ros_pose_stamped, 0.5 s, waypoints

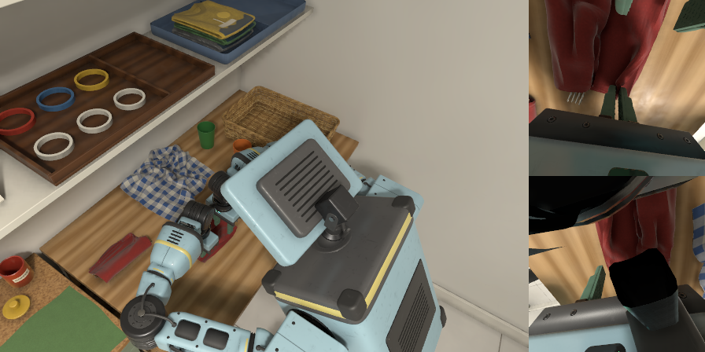R 490 -22 861, 3 0 -100, 100 -1 3, 44. L 500 83 826, 2 0 -100, -100 0 -2, 7. Base. Camera 54 502 1867, 33 -58 -74, -82 -56 7
right_pose: {position: {x: 0.4902, y: -0.0220, z: 0.8605}, orientation: {x: 0.710, y: 0.704, z: 0.009, w: 0.009}}
right_gripper: {position: 0.0436}
left_pose: {position: {x: 0.5001, y: 0.0831, z: 0.8263}, orientation: {x: -0.707, y: 0.707, z: -0.008, w: 0.009}}
left_gripper: {position: 0.0072}
base: {forward: 0.0000, left: 0.0000, turn_left: 0.000}

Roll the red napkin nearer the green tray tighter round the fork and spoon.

right_pose: {position: {x: 0.4815, y: -0.0222, z: 0.8548}, orientation: {x: 0.710, y: 0.704, z: 0.008, w: 0.008}}
left_pose: {position: {x: 0.4980, y: 0.0836, z: 0.8228}, orientation: {x: -0.707, y: 0.707, z: -0.008, w: 0.009}}
left_gripper: {position: 0.0073}
base: {forward: 0.0000, left: 0.0002, turn_left: 0.000}
